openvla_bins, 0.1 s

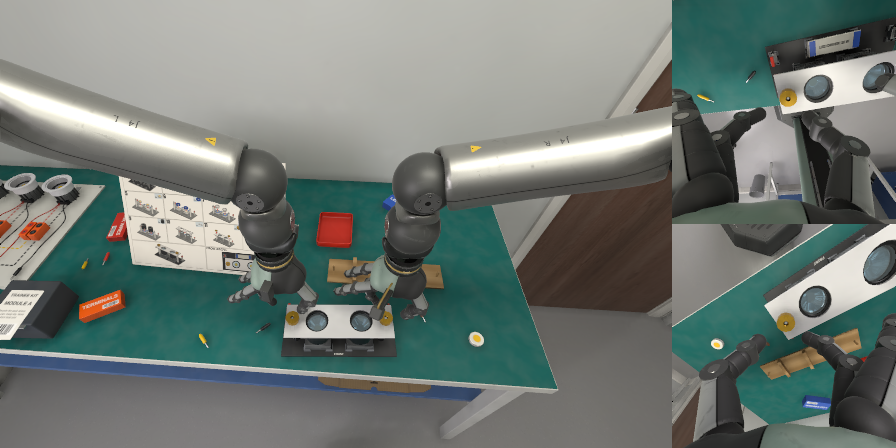R 106 159 622, 0 67 75, -89 -34 30, 41, tips 0 -30 145, 23 103 129, 0 29 146, -23 103 129. L -96 153 618, 0 67 74, 96 20 -18, 42, tips 0 31 145, 23 -101 131, 0 -29 147, -23 -101 131. Base. Head 0 48. Camera 1527, 0 -67 -75

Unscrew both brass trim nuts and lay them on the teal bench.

128 130 130 128 152 154 84 128 128 128 128 128 128 128 128 128 128 128 128 129 129 129 130 149 151 84 128 128 128 128 128 128 128 128 128 128 128 128 128 128 128 128 128
